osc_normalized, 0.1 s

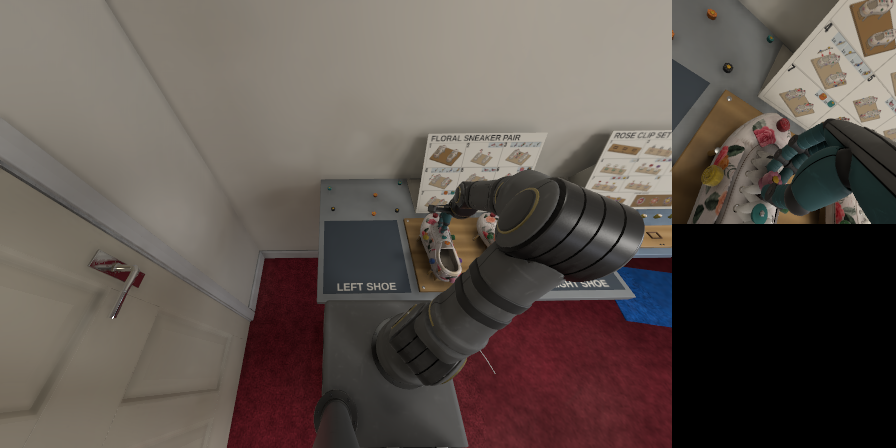R 408 -189 927, -29 0 -96, 90 -34 -27, 10, tips 13 27 105, 21 49 105, 5 49 106. Base. Head 0 56. Camera 10 158 1536, 56 0 -83, 0 -100 0

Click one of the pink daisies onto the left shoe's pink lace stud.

[0.001, 0.000, -0.007, 0.000, 0.000, 0.000, 1.00, 0.000, 0.000, 0.000, 0.000, 0.000, 0.000, 0.000, 0.000, 0.000, 0.000, 0.000, 0.000, 0.000, 0.000]
